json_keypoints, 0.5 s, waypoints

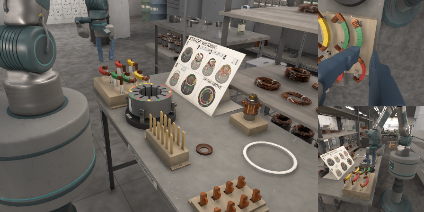R 439 227 216, 0 0 -100, -87 49 0, 26. Base. Camera -228 -739 567, 65 60 -46, 68 -73 0
{"arm": {"points": [437.9, 226.9, 335.6, 458.7, 216.1, 215.7, 418.3, 238.9, 215.6]}, "base": [0.0, 0.0, 0.000]}

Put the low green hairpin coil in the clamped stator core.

{"arm": {"points": [497.3, 171.5, 292.8, 522.4, 167.0, 173.3, 477.1, 176.9, 172.4]}}
